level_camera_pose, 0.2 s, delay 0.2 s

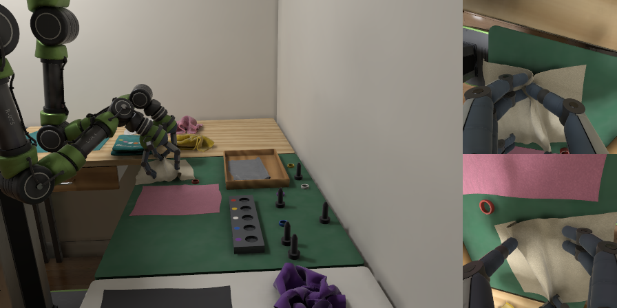R -233 472 1215, 24 97 3, -96 24 -13, 62, tips 0 -40 145, 12 39 146, -12 39 147. L -250 474 1361, 0 100 0, 98 0 19, 0, tips 0 -10 139, 12 -24 145, -12 -22 145. Base. Camera 509, -1 33 94, 100 2 0
R442618554524597503404524487062t500500500i500500500m500500500 L438619590500600500598500519000t500500500i500500500m500500500 B500500500

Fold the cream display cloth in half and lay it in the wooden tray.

R442620554525597503404525487062m500500499 Lt500499500i500501500m500501500
